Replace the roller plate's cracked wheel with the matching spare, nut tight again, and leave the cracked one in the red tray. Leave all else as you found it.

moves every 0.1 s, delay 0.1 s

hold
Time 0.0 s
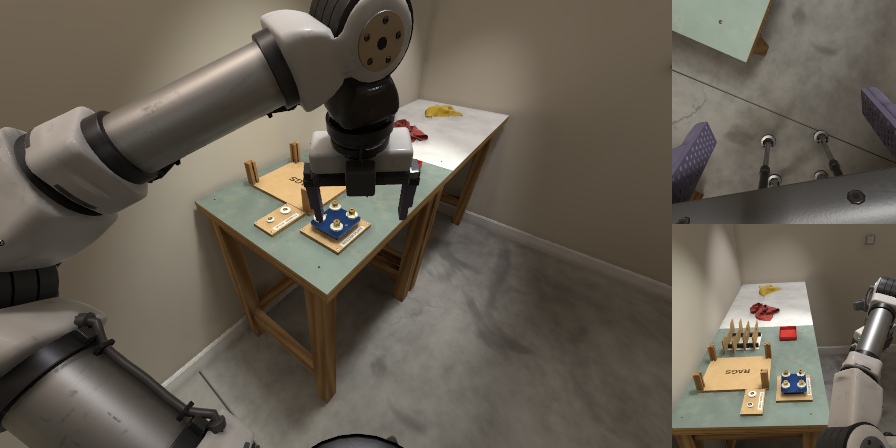C539 R505561330508597523600493495110e427541279

Re500504505
Re500511512
hold
hold
hold
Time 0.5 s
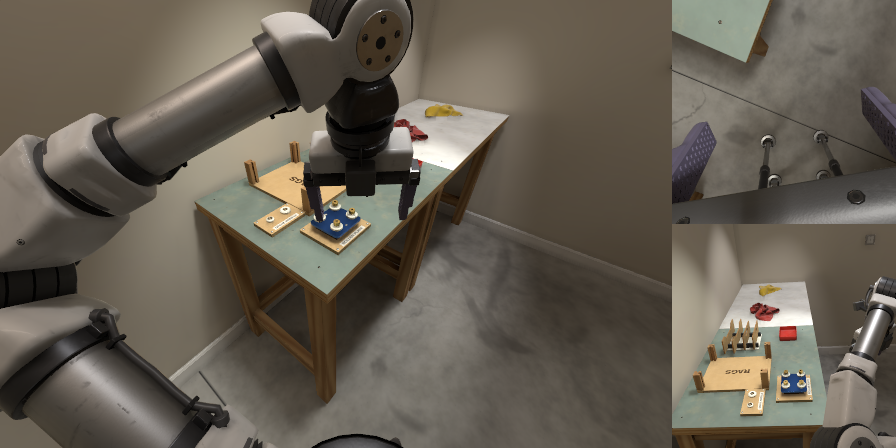C539 R505561329508597523600493495110e427543282

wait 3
B502497502
B504493504
B505488506
B507484508
B509481511
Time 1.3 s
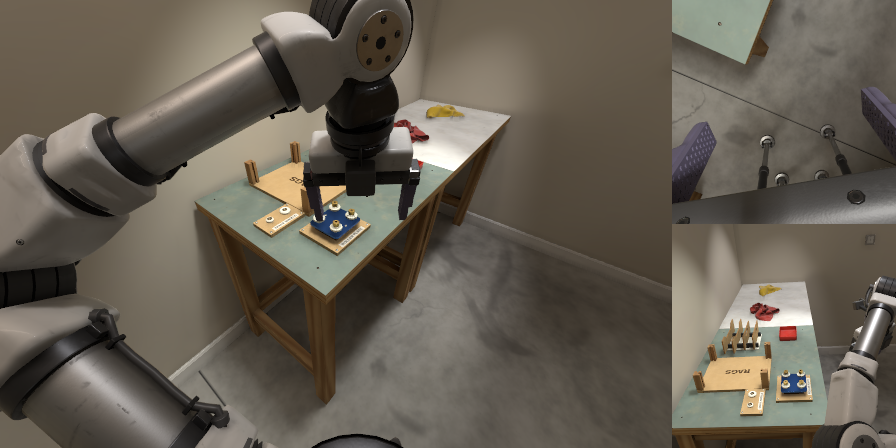C539 R505561329508597523600493495110e427543282

B511478513
B513474514
B515471516
B516468518
B517465519
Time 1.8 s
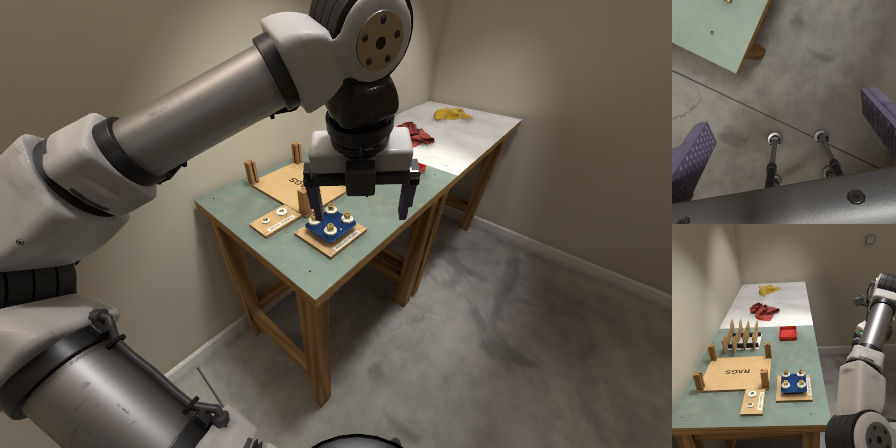C539 R505561330508597523600493495110e427543282

B519463520
B520461522
B521459523
B521457524
B522456524
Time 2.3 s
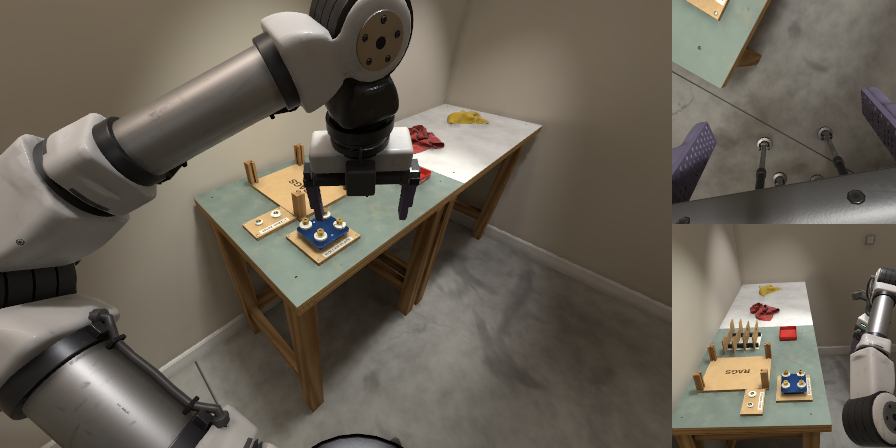C539 R505561330508597523600493495110e427543282

B523456524
B523455525
B523455525
B523455525
B522456524
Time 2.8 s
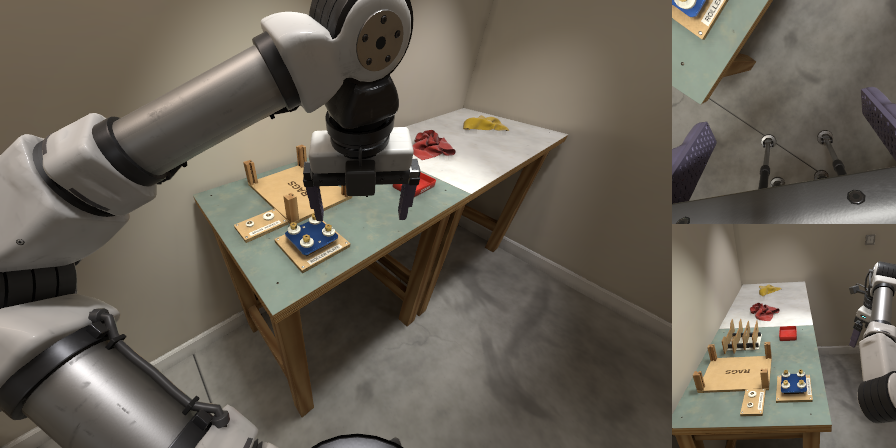C539 R505561330508597523600493495110e427543282

B521457524
B521459523
B521461522
B519462521
B518464520
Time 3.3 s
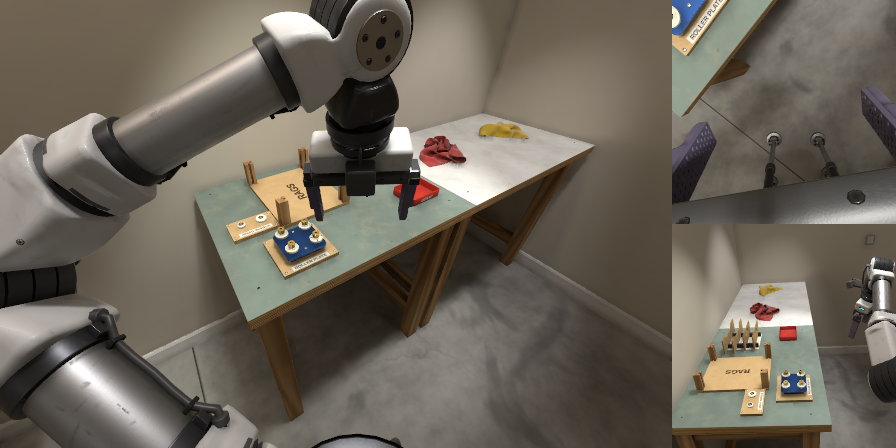C539 R505561330508597523600493495110e427543282

B516467518
B515470516
B513473515
B512477513
B510480511
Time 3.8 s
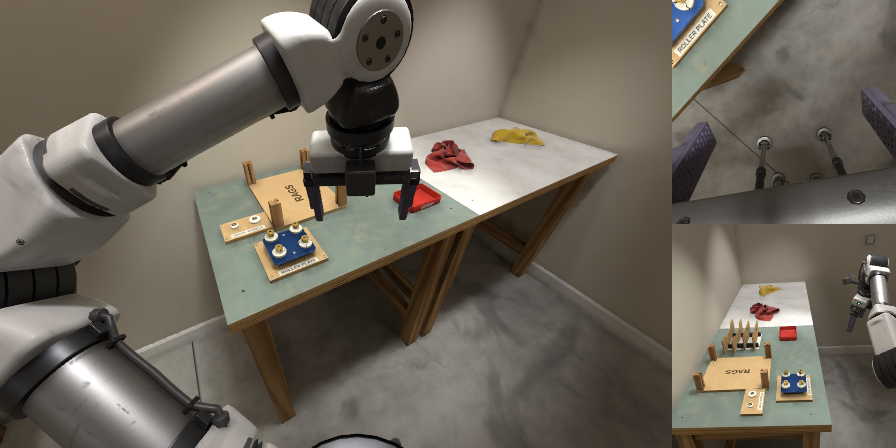C539 R505561330508597523600493495110e427543282

B508484509
B506487507
B504491505
B502495503
hold
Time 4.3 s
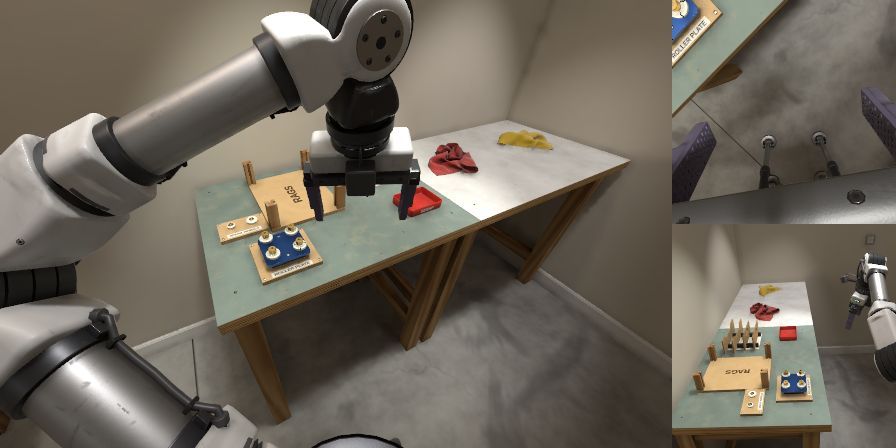C539 R505561330508597523600493495110e427543282

hold
hold
hold
R498502503500506502460
R495504506500514504460
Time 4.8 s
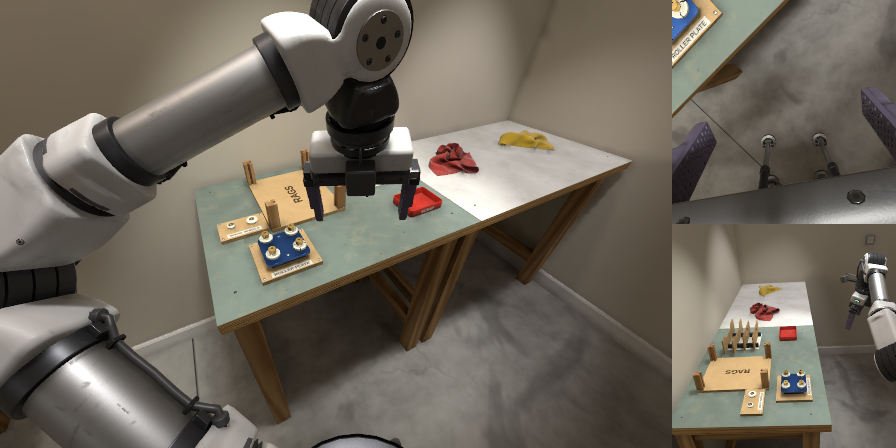C539 R505561330508597523600493495110e427543282

R492508512500528507460e498510506
R488512517500540509500e498514508
R485515521501549511460
R484516523501555512460
R483516524500556512460e501523516
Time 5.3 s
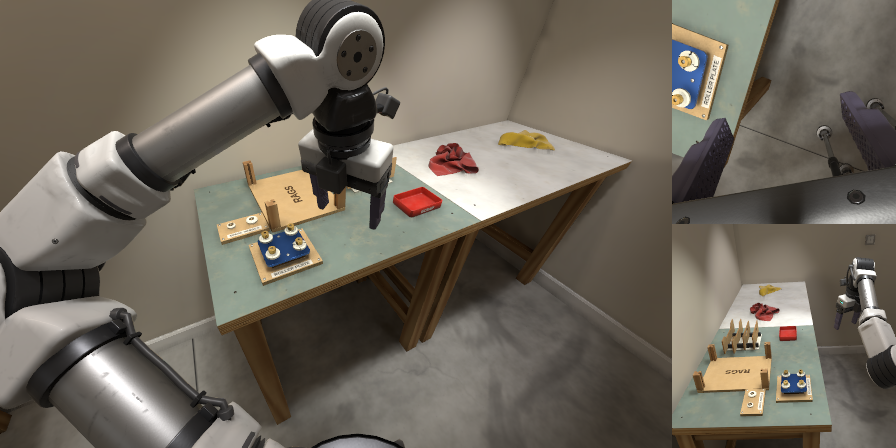C539 R500566337507598519581506442074e426551288

R484516523500554511460e500509505
R484515522500554510500e499503500
R484515522499554509500e500504502
R484516523499554509500e501505504
R484516522499554508500e501499501
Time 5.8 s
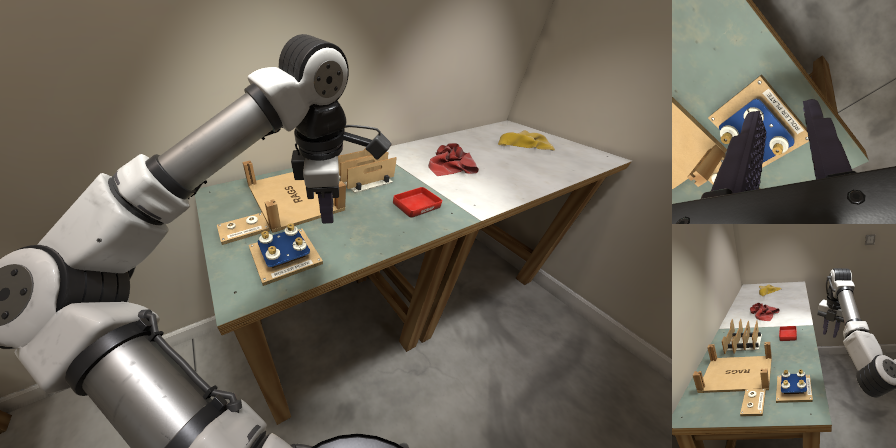C539 R491575349505599512493512401030e426558292

R484515522499554507500e501503503
R484516522499554506500e502500503
R485520523498554505500e502498502
R484526523498555505500e502502504
R484533523498555504500e501510506
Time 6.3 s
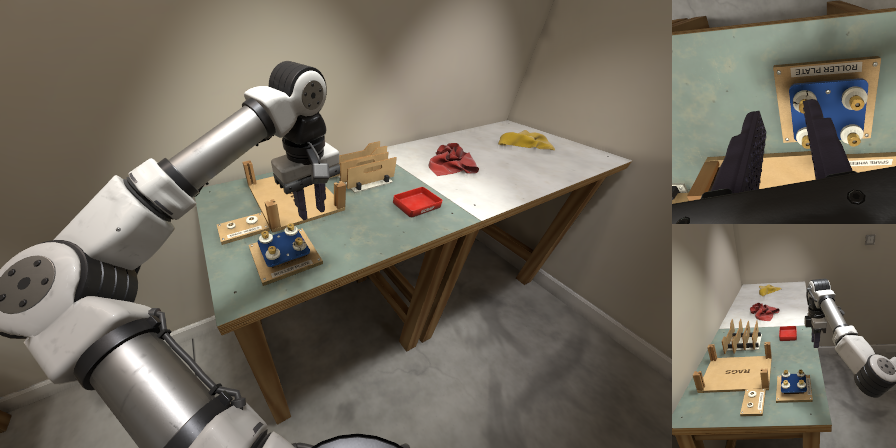C539 R482584360502600505412505452030e427559293

R485539521498551503500e501503503
R487538518498544503500e501499501
R491528512499530502500e501501502
R495518507500518501500
R498508503500508500500
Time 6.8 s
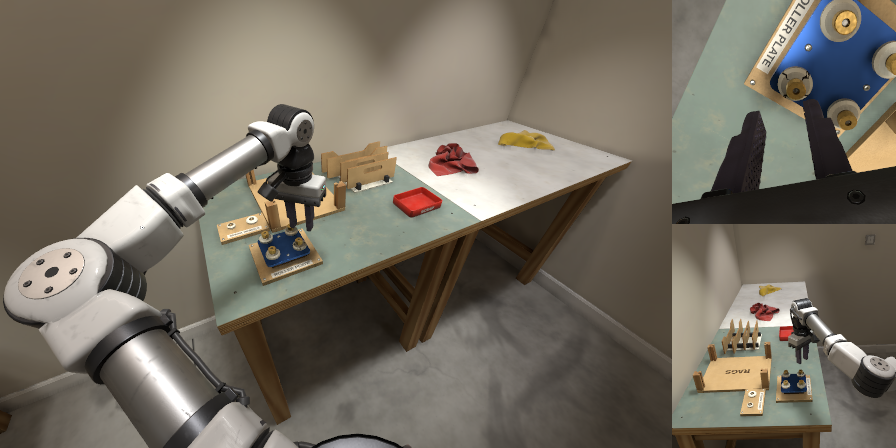C539 R475602370500600500405500532030e428561296

hold
hold
hold
R499505499
R498510499500501500500
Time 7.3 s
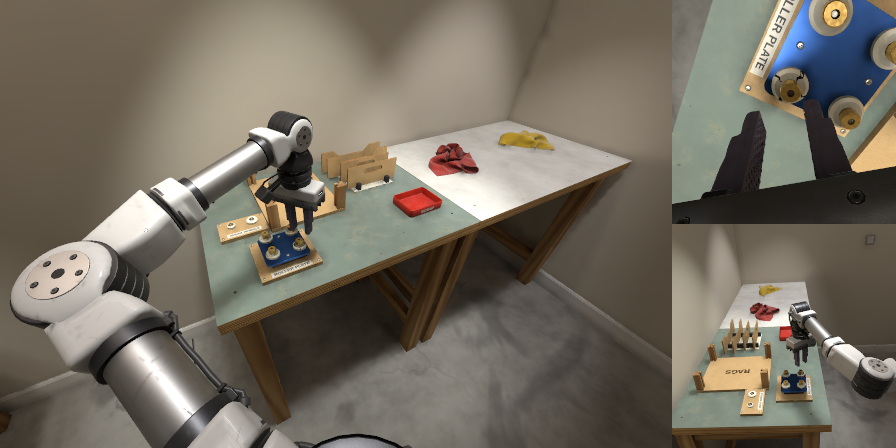C539 R475604371500600500408500538030e428562296

R497516499
R496520499500502500500
R496518499
R497513500500501500500
R499507500
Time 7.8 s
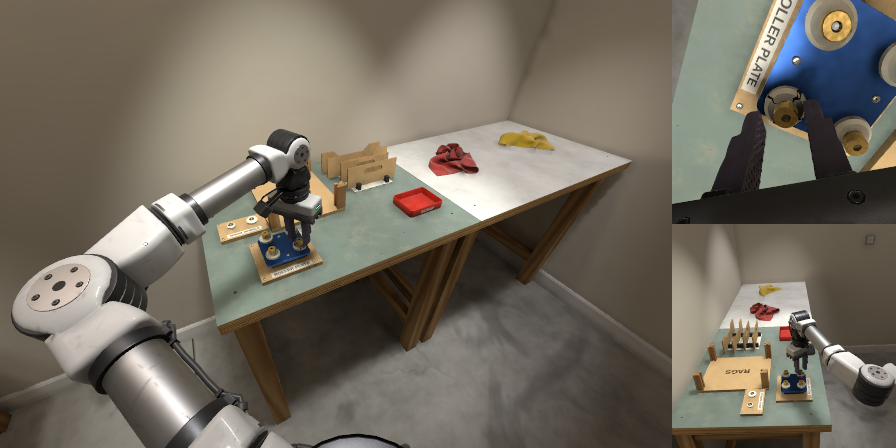C539 R473612370500600500409500541030e426567295

hold
hold
R500499500500500500470
hold
hold
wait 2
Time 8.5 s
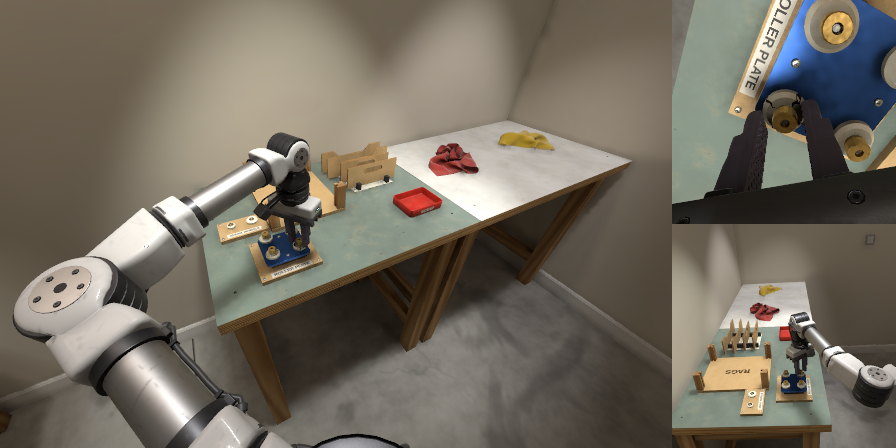C539 R473614370500600500409500541020e426568295

hold
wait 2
R500500500500476500500
R500500500500451500500
R500500499500440499500
R500500499500439499500
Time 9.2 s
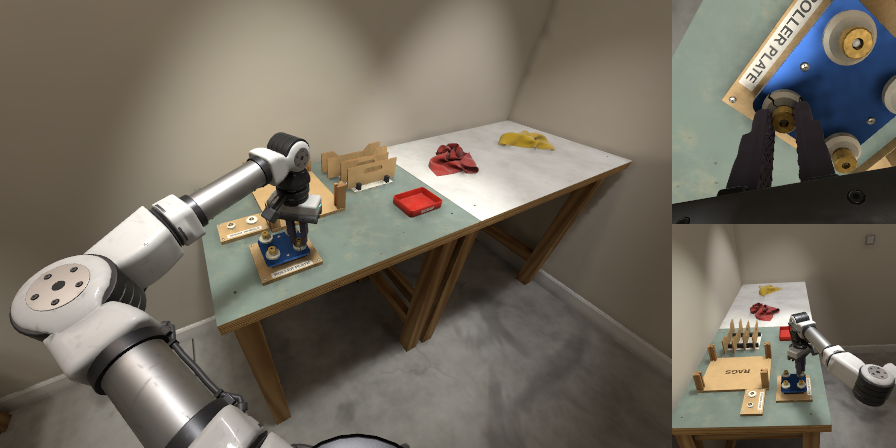C539 R473614371500600500400500508017e426566295

R500500499500439499500
R500500499500439499500
R500500499500439499500
R500500499500439499500
R500500499500439499500
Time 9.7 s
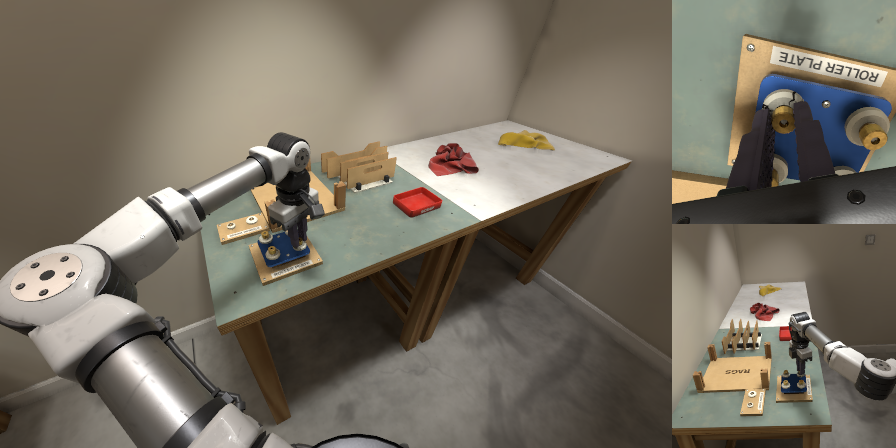C539 R473614370500600500449500414017e427561293

R500500499500439499500
R500500499500439499500
R500500499500439499500
R500500499500439499500
R500500499500439499500e502492498
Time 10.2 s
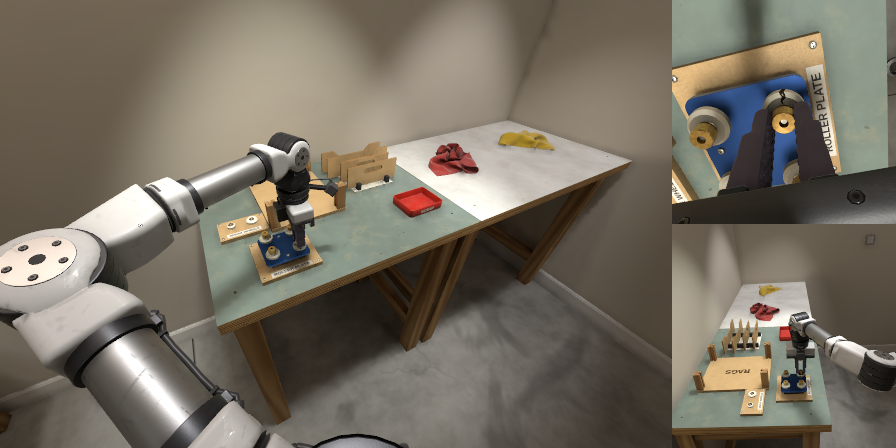C539 R473614371500600500555500416017e428554292

R500500499500439500500e500499499
R500500499500439500500
R500500499500439499500e499503500
R500500499500439499500
R500500499500439499500e499502500
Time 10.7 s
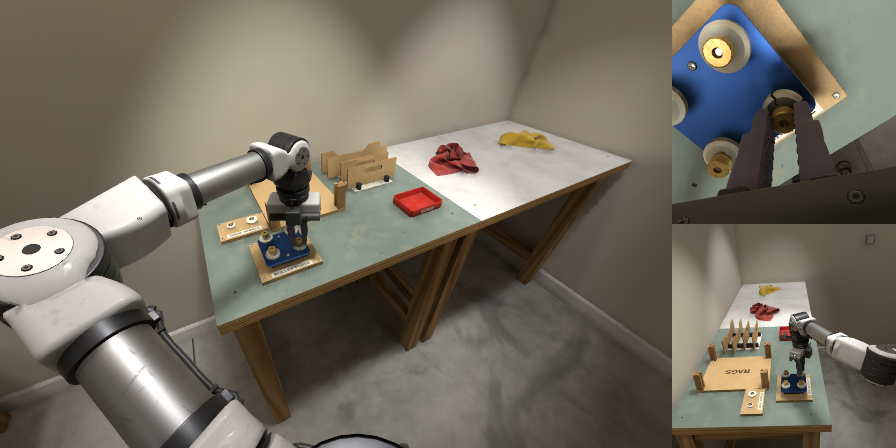C539 R472613371500600500599500513017e429552292

R500500499500439499500e499505502
R500500499500440499500
R500500499500440499500e500500500
R500500499500439499500e499503500
R500500499500439499500
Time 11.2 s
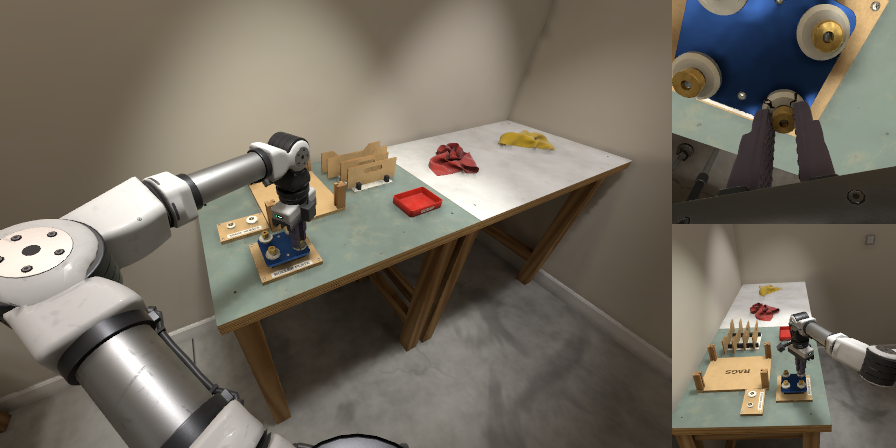C539 R472613371500600500533500595017e429552292

R500500499500439499500
R500500499500443499500
R500500499500464500500
R500500499500486500500
hold
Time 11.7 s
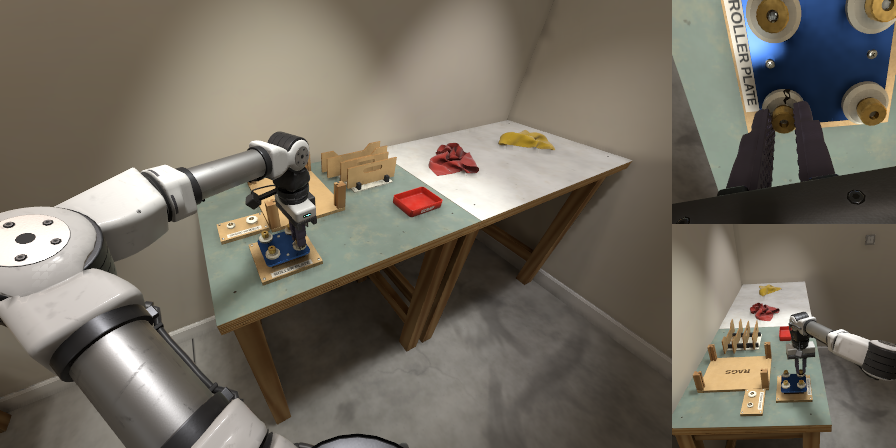C539 R473613371500600500440500580017e430547291

hold
R500500499499501500510
R500500499499501500507
hold
hold
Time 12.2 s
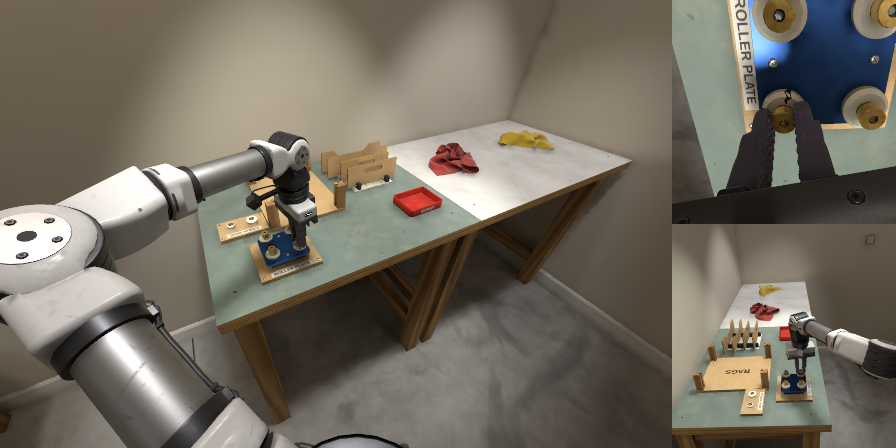C539 R473613371500600500438500578017e431547291

hold
hold
R500500500500504500500
R500500500500525500500
R500500500500548500500e494515502
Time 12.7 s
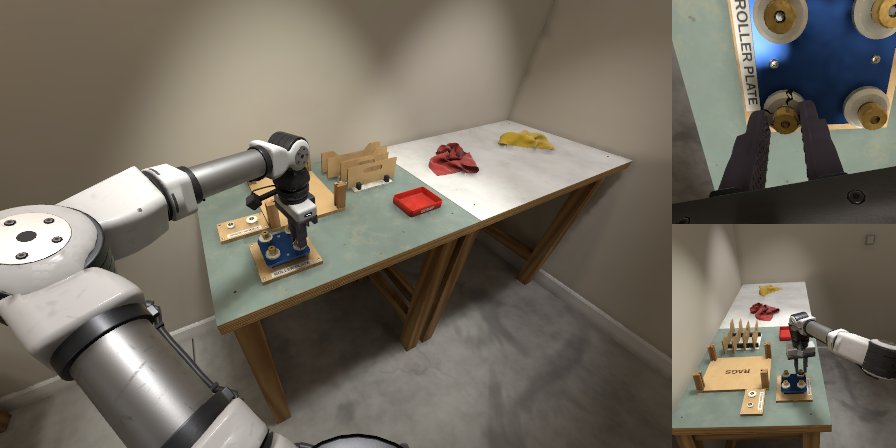C539 R473613370500600500440500580024e430547291

R500500501500559500500
R500501500500561500500
R500500500500561501500
R500500500501561501500
R500500500500561500500
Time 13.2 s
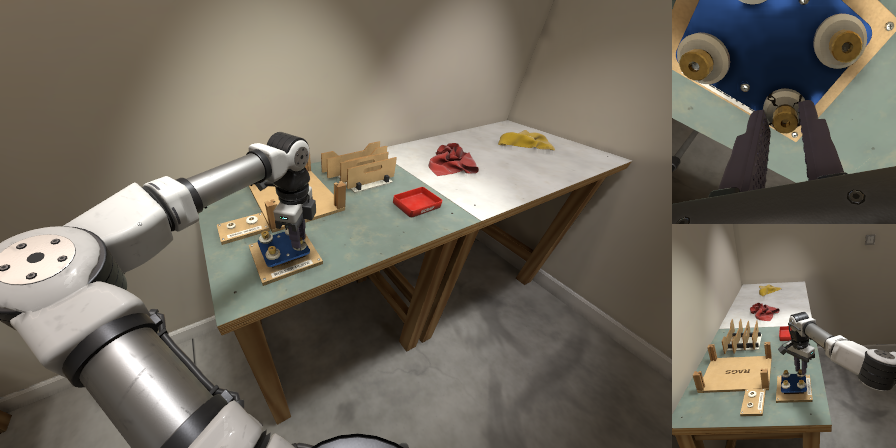C539 R472613370500600500535500594024e428555293

R500500500500561500500
R500500500500561501500
R500500500500561501500
R500500500500561500500
R500500500500561500500
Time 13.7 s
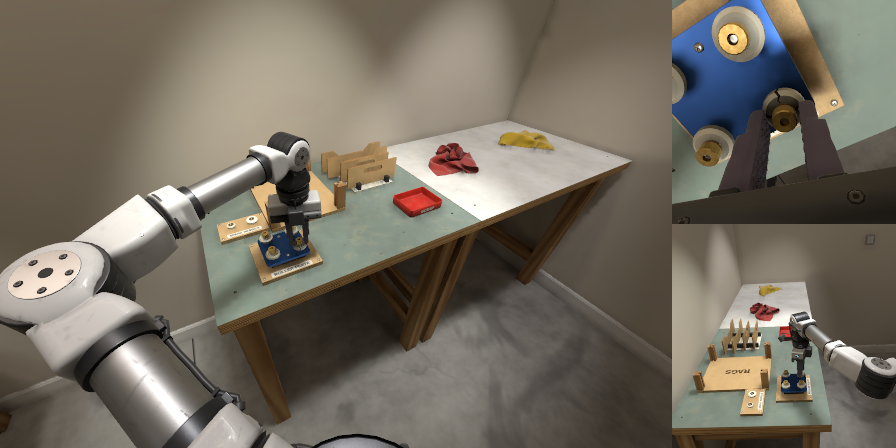C539 R473613370499600500600501509024e427561294

R500500500500561501500
R501500500500561501500
R500500500500561500500e499513503
R499500500500561500500
R500501500500561501500
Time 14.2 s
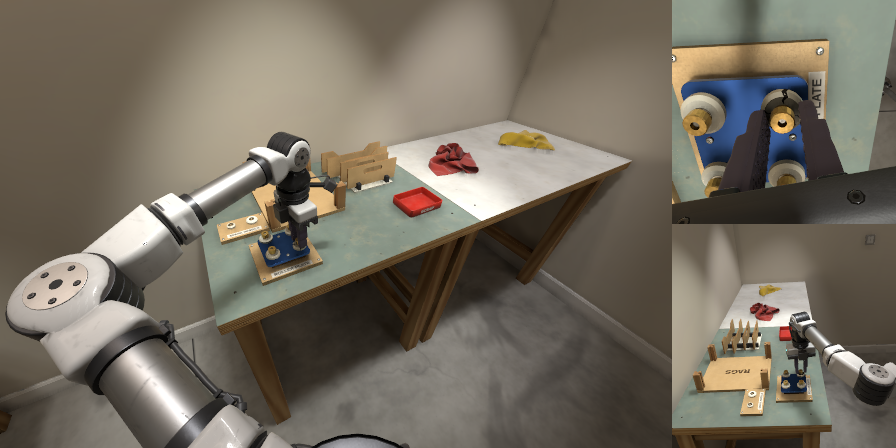C539 R473613370500600500552500414024e426567294

R500500500500561501500
R500500500500561501500
R500500500500561501500
R500500500500561501500e501499501
R500500500499557500477e501491499
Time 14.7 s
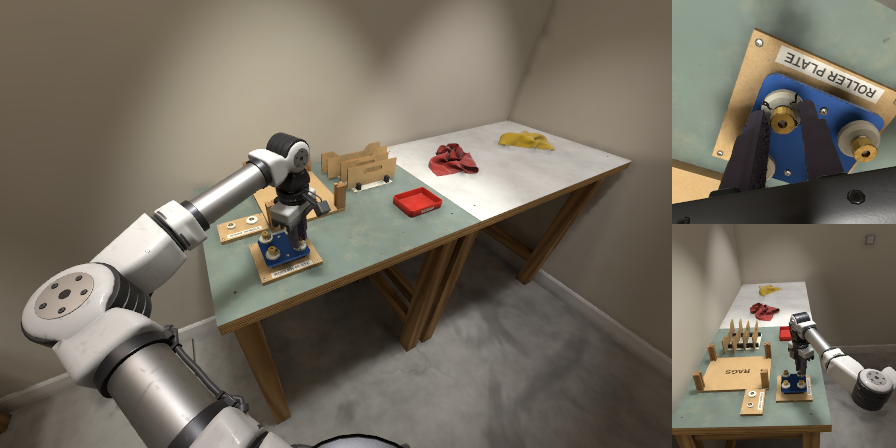C539 R473614370500600501455500411024e426571295

R500500500499536500500
R500500500500514500500
hold
hold
hold
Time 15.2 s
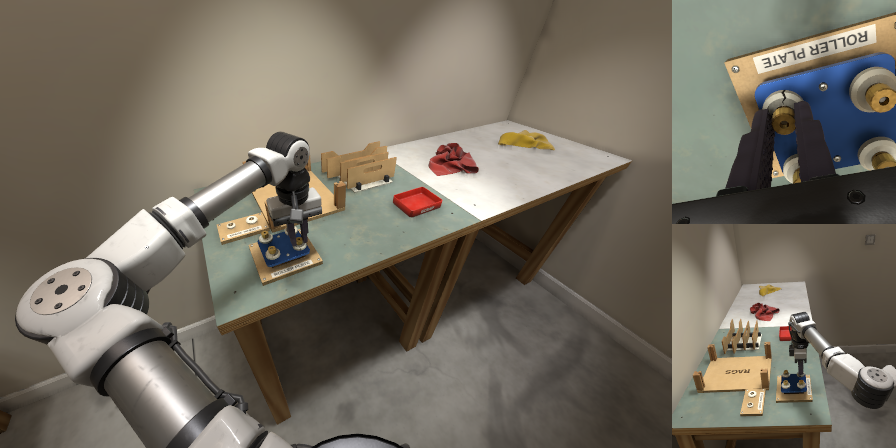C539 R473613370500600500410500457017e426568295

R500500500500496500500
R500500500500475500500
R500500500500452500500
R500500500500441500500
R499500500500439500500
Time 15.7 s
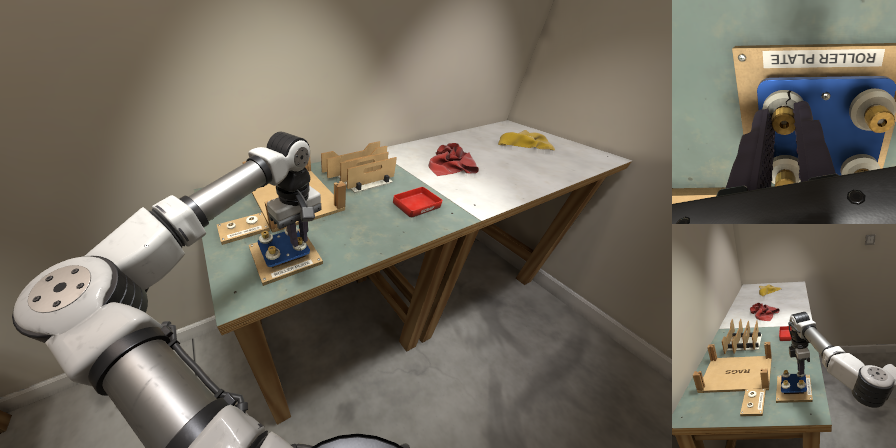C539 R473613370500600500430500428017e426567295

R499500500500439499500
R499500500500439499500
R499500499500439500500
R499500499500439500500
R499500499500439500500
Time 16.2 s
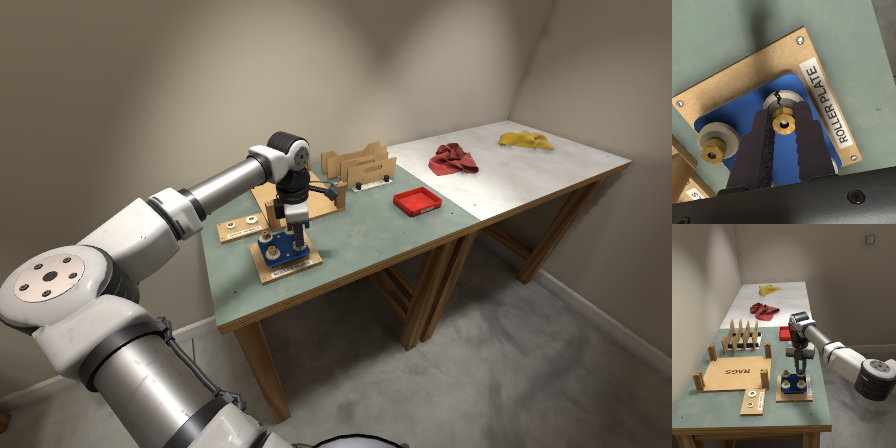C539 R473613371500600500534500406017e427561294

R499500499500439500500
R499500499500439500500
R500500498500438500500
R500500498500438500500
R500500498500439499500
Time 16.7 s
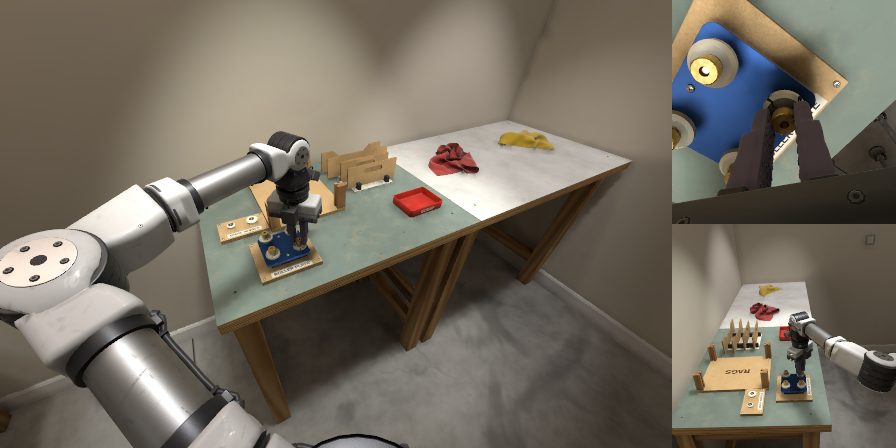C539 R473613371500600500599500490017e428555293

R500500498500439499500e500499499
R500500498499439499500e499504501
R501500498499439499500
R501500498500439499500e499501500
R501500499500439499500e499503500
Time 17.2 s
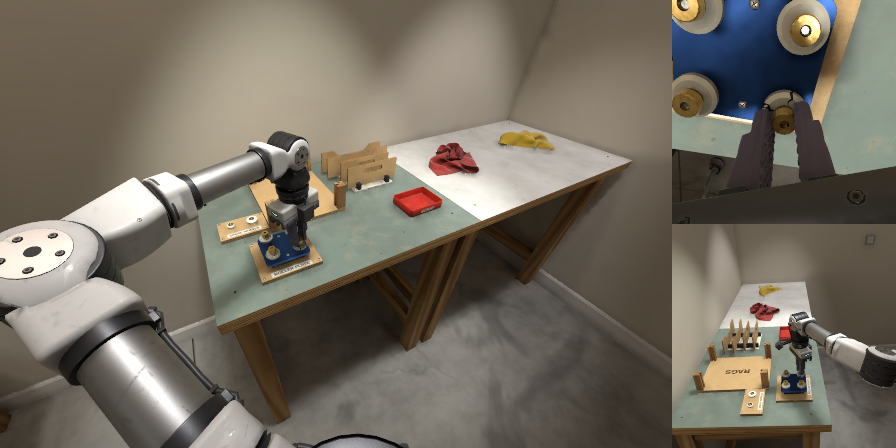C539 R472613371500600500553500585017e429551292

R501500499500439499500
R501500499500439499500
R501500499500443499500
R501500499500464499500
R501500499500487500500
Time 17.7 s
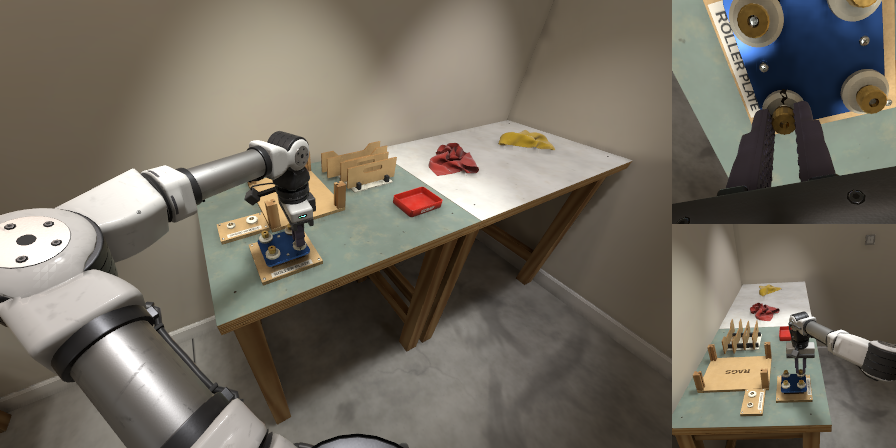C539 R472613370500600500448500585017e430547291

hold
hold
R501500500500500500510
R501500500500500500506
hold
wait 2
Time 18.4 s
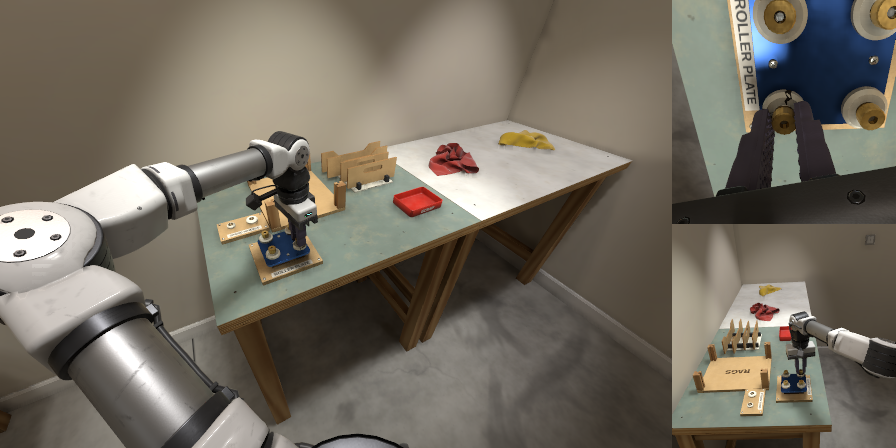C539 R473613370500600500438500578023e431546291

hold
R499500500500505500500
R500500500500525500500e495512502
R500500500500547500500
R500500500500559500500
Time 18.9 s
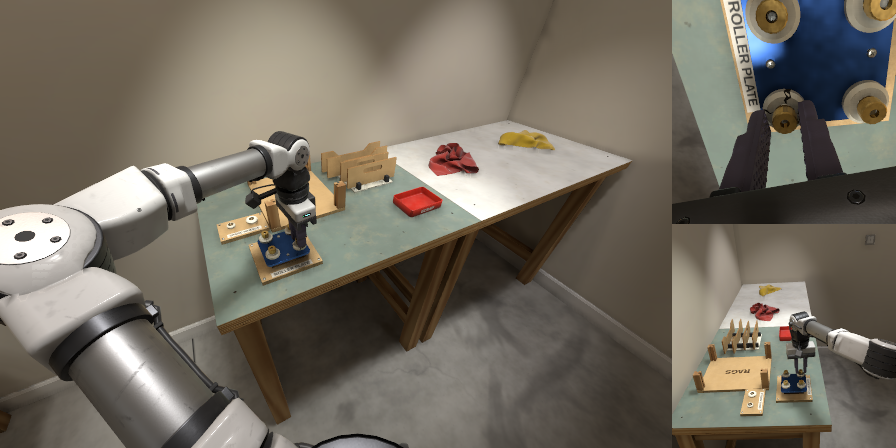C539 R473613370500600500451500587023e430548291

R500500500500561501500
R500500500500561501500
R500500500500561501500
R500500500500561500500
R500500500500561500500
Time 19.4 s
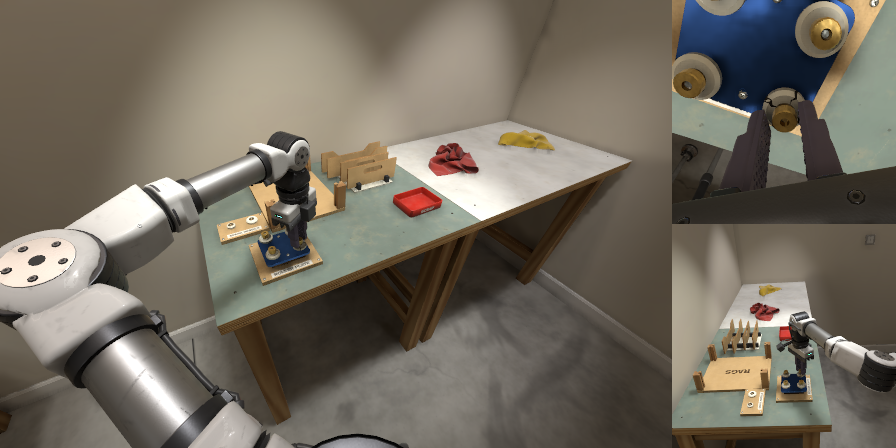C539 R473613370500600500545500589023e428556293

R500500500500561501500
R500500500500561501500
R500500500500561500500
R500500500500561500500
R500500500500561501500
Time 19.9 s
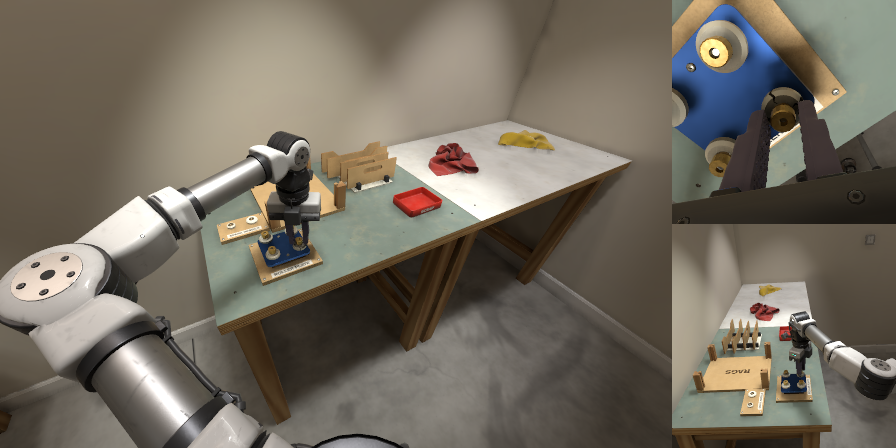C539 R473613370500600500599500487023e426562294

R500500500500561501500
R500500500500561500500
R500500500500561500500
R500500500500561501500
R500500500500561501500
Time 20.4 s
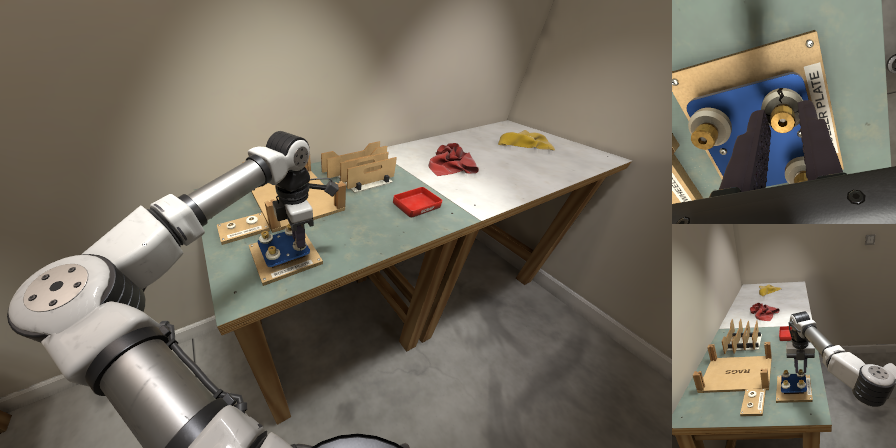C539 R473613370500600500532500405023e426567294

R500500500500561501500
R500500501500561500500
R500500500500561500500
R500500500500557501477e501494500
R500500500500537501500
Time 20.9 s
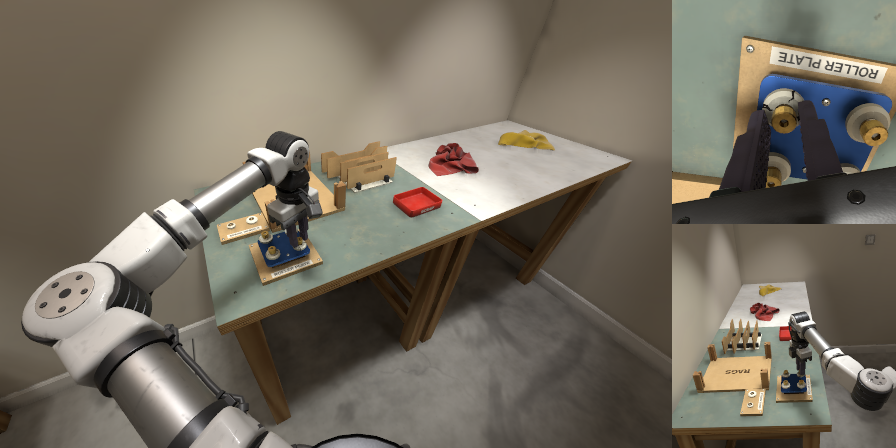C539 R473613370501600500428501430023e426570295

hold
R500501500500502500500
R500501500500496500500
R500501500500475500500
R500501500500452499500
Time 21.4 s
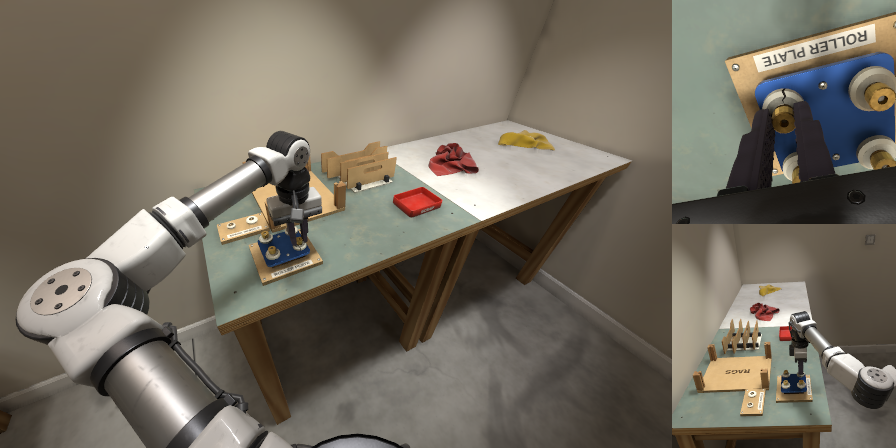C539 R473613370500600500411500455017e426568295

R500501500500441499500
R500501500500439499500
R500501500500439499500
R500501500500439499500
R499501499500439499500
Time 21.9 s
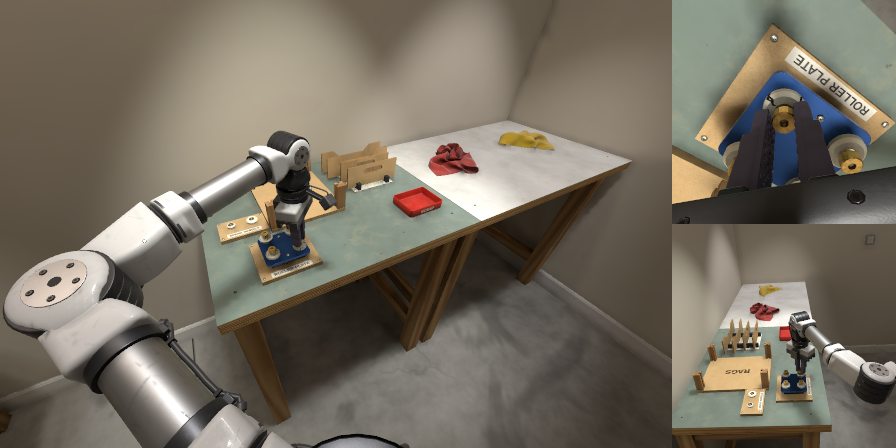C539 R473613371500600500490500401017e426564294

R499501499500439499500
R500501499500439500500
R500501499500439500500
R500501499499439499500
R500501499500438499500
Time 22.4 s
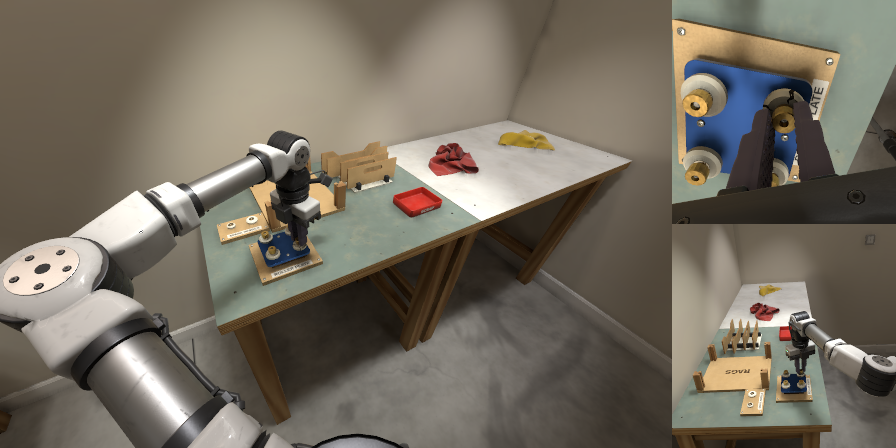C539 R473613371500600501578501438017e427558293

R500501499500438500500
R500501498499439499500
R500501498499439499500e500498499
R500501499499439499500
R500501499500439499500e501497499
